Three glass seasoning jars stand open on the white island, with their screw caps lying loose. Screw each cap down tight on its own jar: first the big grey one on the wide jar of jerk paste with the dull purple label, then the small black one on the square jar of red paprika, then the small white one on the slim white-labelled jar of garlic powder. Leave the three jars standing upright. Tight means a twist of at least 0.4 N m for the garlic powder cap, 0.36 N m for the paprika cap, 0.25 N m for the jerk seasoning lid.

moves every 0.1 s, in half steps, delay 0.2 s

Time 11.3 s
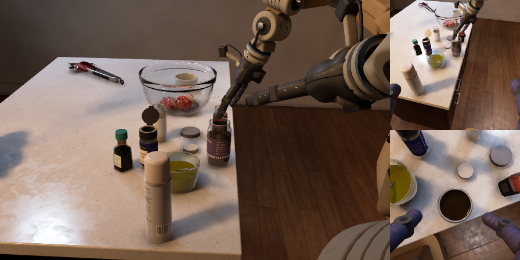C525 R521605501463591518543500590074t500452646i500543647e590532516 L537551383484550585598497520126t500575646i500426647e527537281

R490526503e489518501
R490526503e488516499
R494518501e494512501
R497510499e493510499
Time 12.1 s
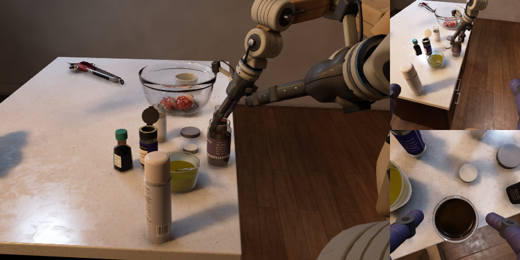C525 R517614503462591517542500591075t500454646i500545647e588538517 L537551383484550585598497520126t500575646i500426647e527537281

Rt500505500i500495500 Lt500495500i500506500
R505498497 L502502499503496494500t500488500i500512500
R505500497t500505500i500495500 L499508503506492485500t500488500i500512500e502510495
R505500497t500505500i500495500 L495520507510486472500t500490500i500511500e501522490
R504498498t500505500i500495500 L490530510514480458500t500493500i500511500e501540493
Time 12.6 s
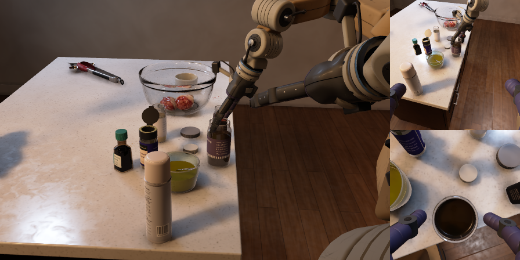C525 R517614503462591517541500591067t500458646i500541647e588538517 L537551384484549586597494522115t500566646i500435647e527538281

Rt500505500i500495500 L487540514516474446500t500495500i500504500
Rt500505500i500495500 L484546517519470438500t500495500i500504500
Rt500505500i500495500 L484546517519470435500t500502500i500506500
Rt500505500i500495500 L486546517519472435500t500490501i500525499
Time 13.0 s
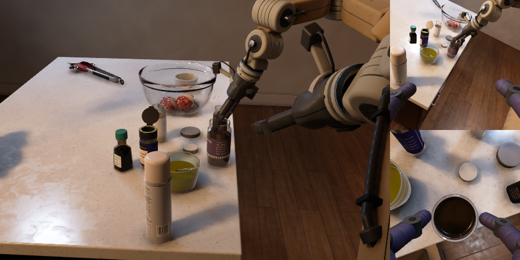C525 R518615503462591517541500591056t500464646i500536647e588538517 L534558387486546588586462534095t500557646i500445647e527545279

Rt500500499i500495500 L486546517519472435500t500498500i500501500
Rt500507498i500491498 L487546518518472433500t500492500i500507500
Rt500521494i500472491 L484546517518474433500t500502499i500488500
Rt500534488i500457481 L484546517518476433500
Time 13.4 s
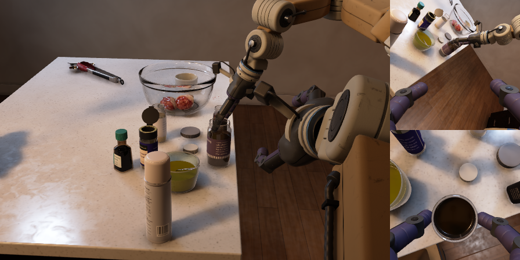C525 R517615503462591517541500591051t500465646i500533647e588538517 L531568391488540591551424540079t500551647i500456647e528560280

Rt500536486i500453477 L486544517518478433500
R504494498t500536485i500452476 L488544516518478431500
R504484498 L488544516516478432500
R505472493t500535486 L486542517516480432500
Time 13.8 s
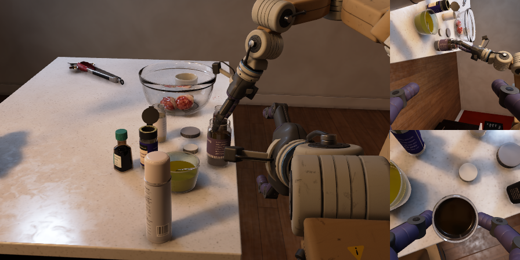C525 R517615503462591517542500591046t500469645i500531646e588538517 L527578395491534594501406534088t500553646i500448647e533576280

R514458475500494500500 L486542517517480430500
R526448452500486500500 L485542515517482430500
R541456424500478500500 L488542516516482428500
R545474403502472499500 L488542516514484429500
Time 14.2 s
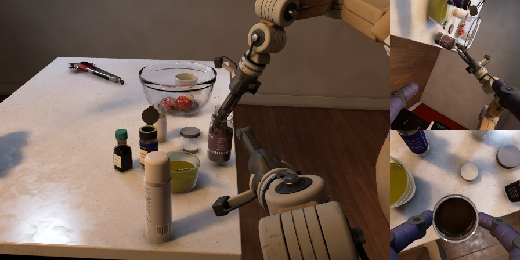C525 R519610500461591516539501592046t500469645i500531646e589537517 L524587399493528596452415521089t500553646i500447647e539588282

R529484389501468497500 L488542520514486429500
R507486383499466498500e435452469 L485546526514486429500
R490486380499466498500e422446456 L484552538513488427500
R481484381500466500500e416448445 L486556551512490430500
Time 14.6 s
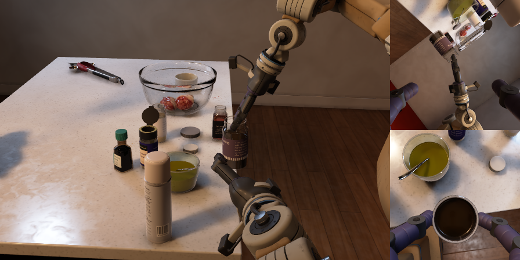C525 R525605481459591509520499598046t500469645i500531646e586533516 L521596404495521598414449507089t500553646i500447647e545597286

R475486382498466501500e418454437 L491554564509492445500
R476486379497468499500e417462431 L495548571506494460500
R482490382497476499500e420468423 L500538564504496478500
R489494383498482501500e422472410 L501528552501498490500
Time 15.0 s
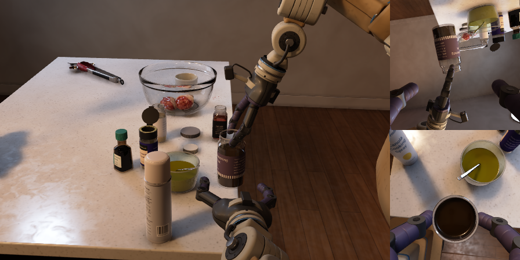C525 R521603457458591500497499600046t500469645i500531646e569522505 L518608416497515599400491498089t500553646i500447647e549604297

R497496393e432476407 L501516536501498497500
R503498410498496501500e449484418 L501508518499498498500
R504498436e467490443
R504498461 L503498501
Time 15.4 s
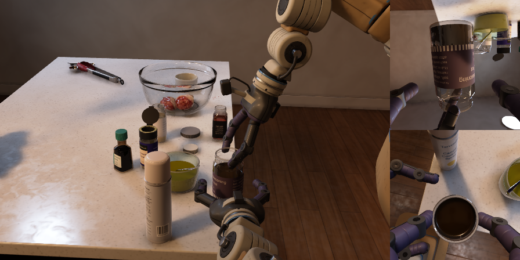C525 R518603435459591495487499599046t500469645i500531646e553515487 L518613426497514599400500497089t500553646i500447647e550605308

R504496482
R504496495500500500500
hold
hold
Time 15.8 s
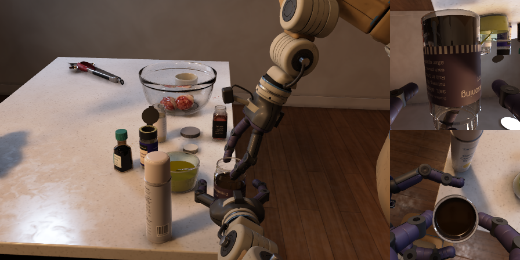C525 R518603428459591494486500599046t500469645i500531646e548513477 L518614426497514599400500497089t500553646i500447647e550605309

hold
hold
R504494495 L503496496
R504492495 L504494495
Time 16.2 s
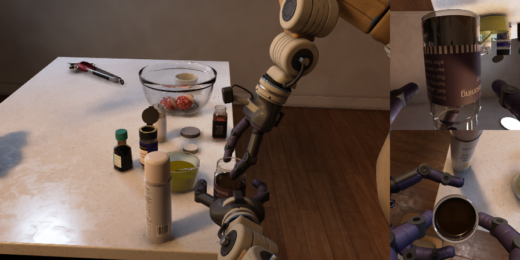C525 R518603428459591494486500599046t500469645i500531646e548513477 L518614426497514599400500497089t500553646i500447647e550605309

hold
hold
hold
L503496501t500492500i500504500
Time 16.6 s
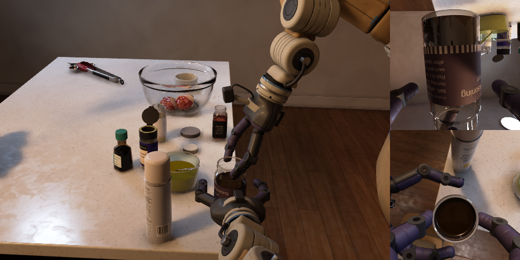C525 R519603428459591494486500599046t500469645i500531646e548513477 L518613426497514599400500497089t500553646i500447647e550605309

hold
Lt500494500
Lt500499500i500504500
Lt500501500i500504500
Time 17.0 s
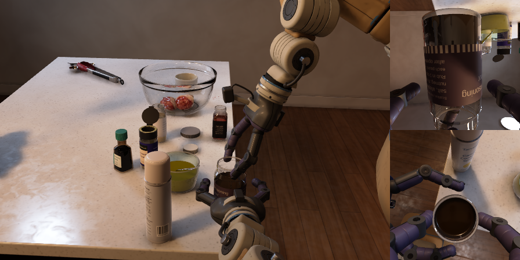C525 R519603428459591494486500599046t500469645i500531646e548513477 L518613426497514599400500497079t500546646i500450647e550605309

Lt500501500i500504500
Lt500498500i500504500
Li500504500
Lt500497500i500505500
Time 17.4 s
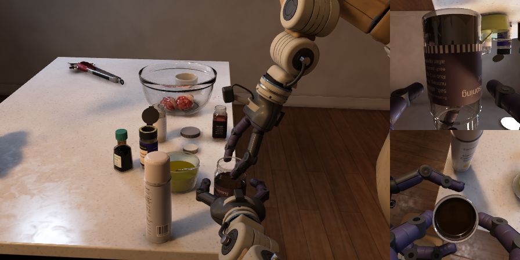C525 R519603428459591494486500599046t500469645i500531646e548513477 L518613426497514599400500497076t500546646i500454647e550605309

Lt500496500i500505500
Lt500496500i500505500
Lt500496500i500505500
Lt500495500i500505500
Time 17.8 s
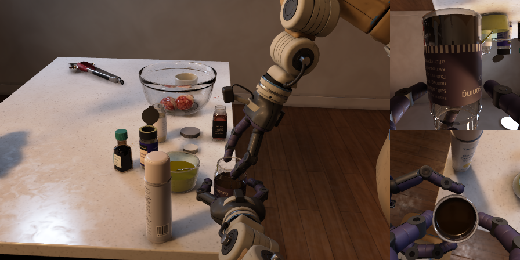C525 R519603428459591494486500599046t500469645i500531646e548513477 L518613426497514599400500497068t500543646i500459647e550605309

Lt500495500i500505500
Lt500499500i500501500
Lt500488498i500520496
Lt500474493i500538487
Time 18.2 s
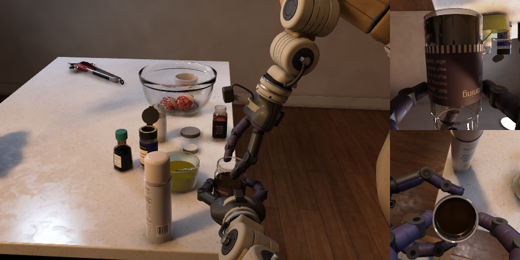C525 R519603428459591494486500599046t500469645i500531646e548513477 L518613426497514599400500497058t500538646i500464647e550605309

Lt500464487i500550476
R504496498t500527491i500461484 Li500549477
Rt500509498i500486497 Lt500464487i500550477
Rt500499500i500501500
Rt500497500i500503500 Li500551476
Rt500496500i500505500
Rt500484500i500516500
Rt500484500
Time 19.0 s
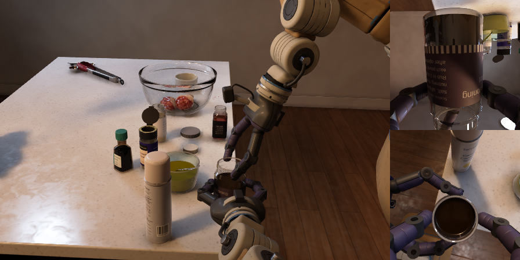C525 R519603428459591494486500599052t500466646i500534646e548513477 L518613426497515599400500497054t500536646i500465646e550605309

Rt500489500i500510500
Rt500497500
hold
hold
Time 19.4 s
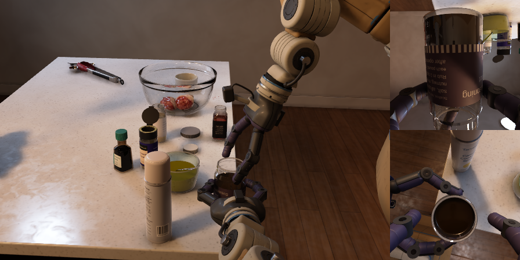C525 R519603428459591494486500599081t500451646i500548647e548513477 L518614426497514599400500497054t500536646i500465646e550605309

hold
R504494498
R503474501
R500456513
R489450551497506499500
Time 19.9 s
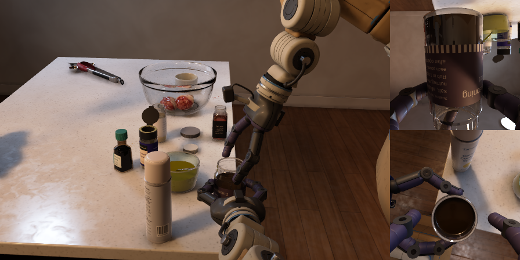C525 R519603428459591494486500599081t500451646i500548647e548513477 L518613426497514599400500497054t500536646i500465646e550605309

R476464590495510498500
R467494616494514497500e566544605
R462520627495516498500e561558592
R461534630496518500500e558564578
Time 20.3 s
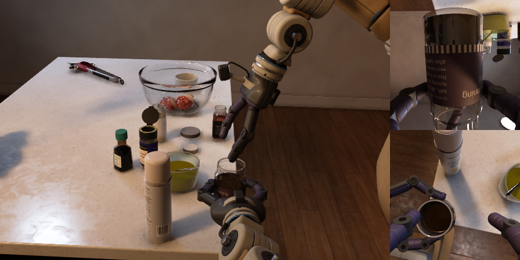C525 R516595437459591494490502599081t500451646i500548647e558512490 L518613426497514599400500497054t500536646i500465646e550605309

R462536627498518501500
R464538626501518502500
R466536625503518505500
R465536628506518506500
